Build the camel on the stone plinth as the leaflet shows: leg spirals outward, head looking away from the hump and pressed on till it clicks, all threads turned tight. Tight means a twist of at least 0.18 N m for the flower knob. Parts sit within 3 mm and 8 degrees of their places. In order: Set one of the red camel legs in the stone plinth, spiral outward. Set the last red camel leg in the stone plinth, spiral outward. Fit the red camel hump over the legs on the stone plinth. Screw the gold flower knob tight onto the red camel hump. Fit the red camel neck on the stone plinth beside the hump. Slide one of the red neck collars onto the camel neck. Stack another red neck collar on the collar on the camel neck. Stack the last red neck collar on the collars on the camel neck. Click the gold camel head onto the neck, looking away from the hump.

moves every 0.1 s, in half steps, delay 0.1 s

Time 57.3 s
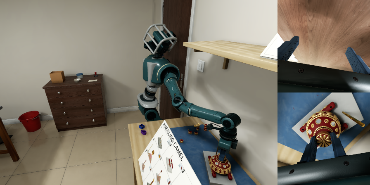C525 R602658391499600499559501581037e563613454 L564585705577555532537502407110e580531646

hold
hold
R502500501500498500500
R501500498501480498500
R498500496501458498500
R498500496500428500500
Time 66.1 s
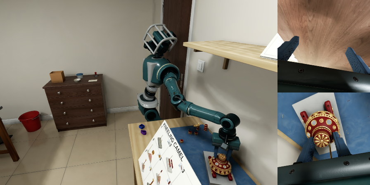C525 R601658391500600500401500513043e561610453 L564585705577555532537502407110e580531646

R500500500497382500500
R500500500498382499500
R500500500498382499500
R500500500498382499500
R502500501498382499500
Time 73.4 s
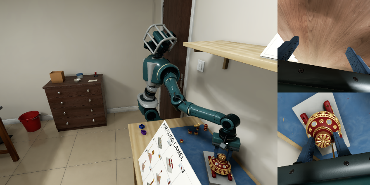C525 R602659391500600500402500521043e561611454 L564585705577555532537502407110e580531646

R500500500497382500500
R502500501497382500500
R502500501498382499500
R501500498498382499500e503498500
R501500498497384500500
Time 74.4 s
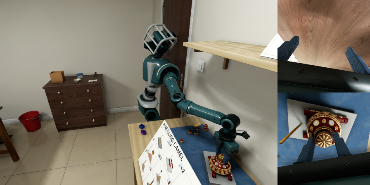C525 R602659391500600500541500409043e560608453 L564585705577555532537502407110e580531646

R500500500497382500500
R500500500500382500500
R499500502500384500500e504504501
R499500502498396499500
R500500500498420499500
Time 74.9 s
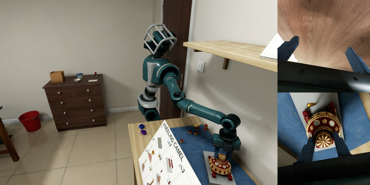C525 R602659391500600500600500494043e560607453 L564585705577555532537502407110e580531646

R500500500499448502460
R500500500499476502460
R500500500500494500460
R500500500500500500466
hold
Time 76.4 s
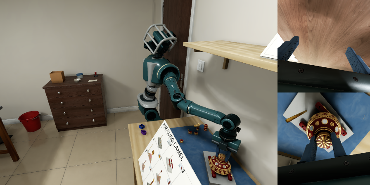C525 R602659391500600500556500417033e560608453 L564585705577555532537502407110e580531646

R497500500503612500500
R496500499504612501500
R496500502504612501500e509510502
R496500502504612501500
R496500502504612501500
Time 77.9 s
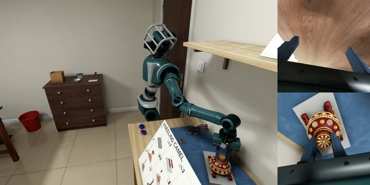C525 R602659390500600500413500549033e564613454 L564585705577555532537502407110e580531646

R499500502501524498500
R499500502501520498500
R499500502501520498500
R499500502501520498500
R499500502500518500500
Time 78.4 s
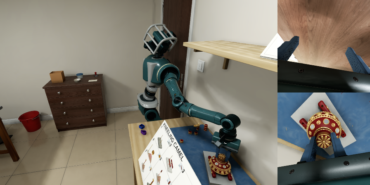C525 R602659390500600500424500564033e564614455 L564585705577555532537502407110e580531646

R499500502500518500500
R499500502501520498500
R499500502501520498500
R500500500500492500500
hold
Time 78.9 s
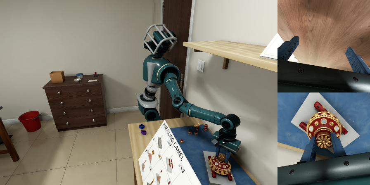C525 R602659390500600500430500572033e564614455 L564585705577555532537502407110e580531646

hold
hold
hold
R500500500500508500500
R500500500500514500500
R500500500500514500500
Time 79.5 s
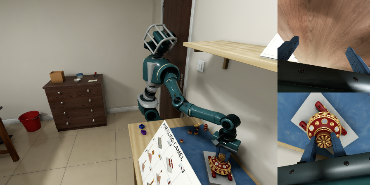C525 R602659390500600500431500572032e564614455 L564585705577555532537502407110e580531646

hold
hold
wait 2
R500500500500502500511
hold
hold
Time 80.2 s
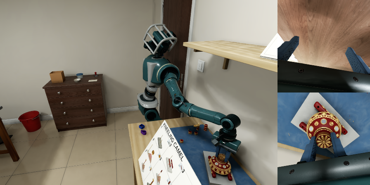C525 R602659390499600500433500574039e564614455 L564585705577555532537502407110e580531646

hold
R500488500
R499466502
R501454508498494499500
R505458519494482498500
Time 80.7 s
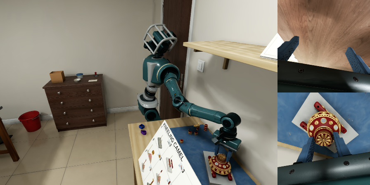C525 R602654391500600499433500574043e563613454 L564585705577555532537502407110e580531646

R507464533490470497494e458522505
R508466547487458494500e440526508
R509470563484450495500e437530512
R511478573482442494500e432526515
R515486578482438494500e437526519
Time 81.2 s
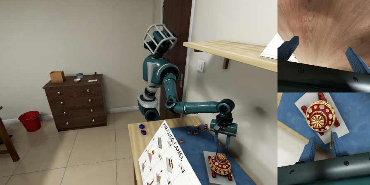C525 R604645403506599488411511545037e548620457 L564585705577555532537502407110e580531646

R515496581482438494500e444530522
R517502582481438492500
R518504583481438492500
R518508583482438494500
R517516582482438494500
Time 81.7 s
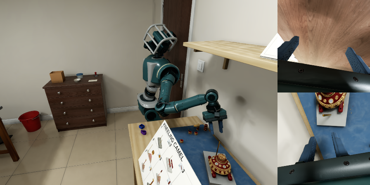C525 R609644424522595478403520487037e535628464 L564585705577555532537502407110e580531646

R518522580482438494500e463534534
R518526580482438494500e466536537
R518530580483438492500
R516534579483438492500
R515536578481440492500
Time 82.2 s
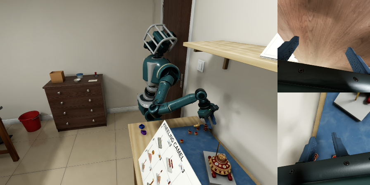C525 R613650446541589480429518432037e525636473 L564585705577555532537502407110e580531646

R515536578481440492500
R515536578482440494500
R513534574483442492500e479526539
R512530566485450493500e489528537
R511524554487458494500
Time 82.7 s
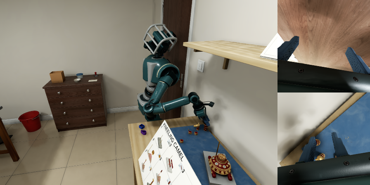C525 R617660467555583492476506403037e518641483 L564585705577555532537502407110e580531646

R506518541491468495500
R503512525494480498500
R502506514497490500500
hold
R500500500
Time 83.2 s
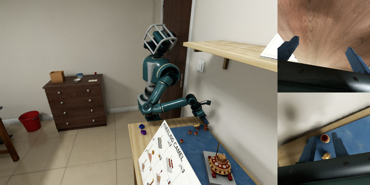C525 R619664475557582498498499400037e516640484 L564585705577555532537502407110e580531646

hold
hold
R508514499501500498500
R517530498
R514540498
R508542499500498500500
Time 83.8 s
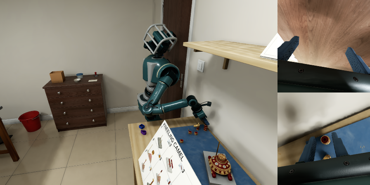C525 R621668475558582499498500400037e517642485 L564585705577555532537502407110e580531646

R503536500
R500526500500500500463
R500514500
hold
hold
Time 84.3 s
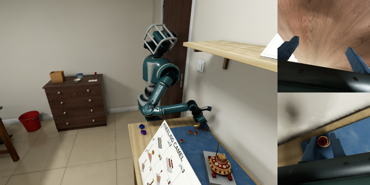C525 R622675475558582499499500400023e517644487 L564585705577555532537502407110e580531646

hold
hold
R500496500
R498480499500502500500
R498462493500506500500
R495458473500516500500
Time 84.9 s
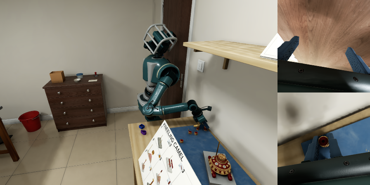C525 R621672474558582499497500400021e517643486 L564585705577555532537502407110e580531646

R493460454500530500500
R488456434500544500500
R485448419502556501500
R482440410502562501500
R480438405500564500500
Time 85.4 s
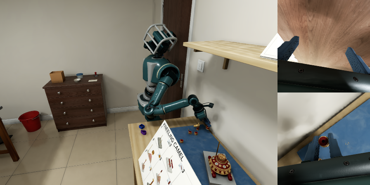C525 R618659458553582478460501408021e522644482 L564585705577555532537502407110e580531646

R479438404499564502500
R477438403499566502500
R477440403500566500500e542460444
R476446405500566500500e533442439
R476460402500564503500e525432443
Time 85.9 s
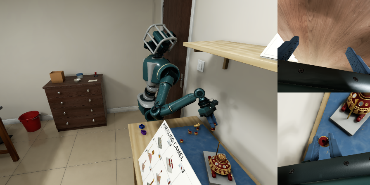C525 R612642432531582452415501447021e533636469 L564585705577555532537502407110e580531646

R476474402499562502500e529444457
R477488413500554500500e531466471
R480496428500544500500
R487500449500532500500
R492502465499520502500
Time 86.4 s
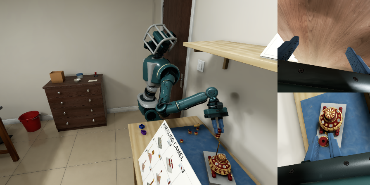C525 R606637409503582443400501495021e541626461 L564585705577555532537502407110e580531646

R495502483499510502500
hold
hold
hold
R502504497
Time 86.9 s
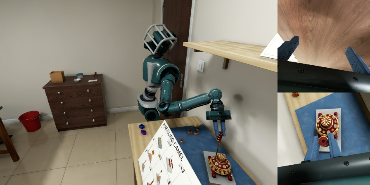C525 R605638406499582443400500502021e542625460 L564585705577555532537502407110e580531646

R505506497
R505508497
R504508498
R501510498
R501510498
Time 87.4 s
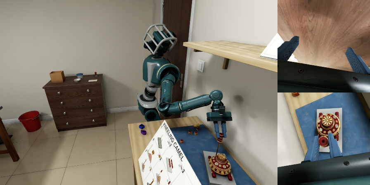C525 R606640406499582443400500502021e542626460 L564585705577555532537502407110e580531646

R500510500
R500508500
R500508500
R500510500
hold
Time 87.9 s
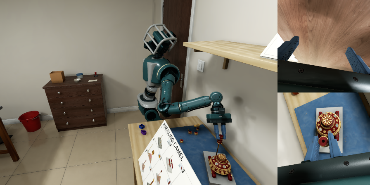C525 R606642406499582443400500502021e542626461 L564585705577555532537502407110e580531646

hold
hold
R500518500
R500538500
R500548500
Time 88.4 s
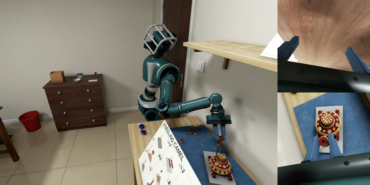C525 R606646406499582443400500501021e541628462 L564585705577555532537502407110e580531646

R500550500
R500552500
R500554500
R500552500
R500550500
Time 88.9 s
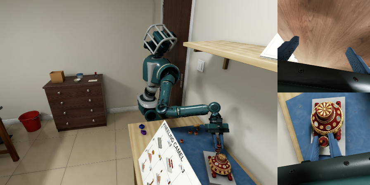C525 R606660406499582443400500501021e539632464 L564585705577555532537502407110e580531646

R500546500
R500538500
R500528500
R500520500501500498510
R500512500501500498509
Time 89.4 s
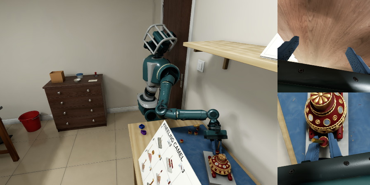C525 R606670406499582443400500501023e538634466 L564585705577555532537502407110e580531646

R500504500500500500500
hold
R500496503
R499486520
R499476537
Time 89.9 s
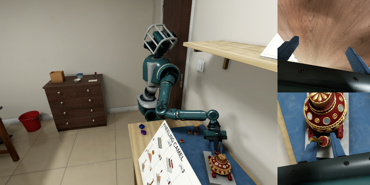C525 R606669407500582443400500501030e538634466 L564585705577555532537502407110e580531646

R490472548500496500500
R478474554502492501508
R454486558503484502500
R435500563504474501500
R417512569504468501500
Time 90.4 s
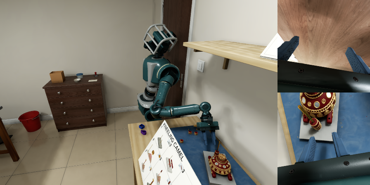C525 R597664423506583445401500489038e524636474 L564585705577555532537502407110e580531646

R409518573504466501500e391510602
R408522575506466502500e407528630
R410526575506466502500e431540649
R425524566504470501500e455534641
R439518551504476501500e468512612
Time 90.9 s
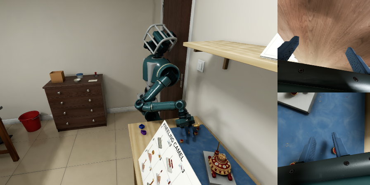C525 R574670442521586453409500459038e502642508 L564585705577555532537502407110e580531646

R457514535503482502500e482504578
R473510522502490501500e496510553
R487506510500496500500e502510527
R495502503e501504508
hold
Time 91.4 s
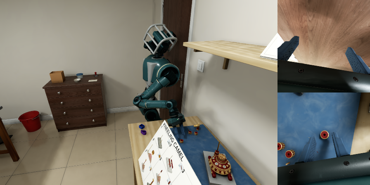C525 R567672448525586456413500451038e500644521 L564585705577555532537502407110e580531646

hold
R505510491
R511522483
R511530483
R506532487
R502528494
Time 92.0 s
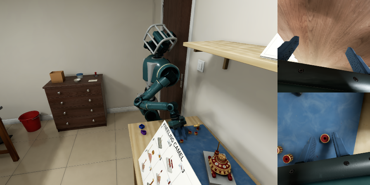C525 R569677445525586456413500451038e502646519 L564585705577555532537502407110e580531646

R501522498500500500462
R500512500
hold
hold
hold
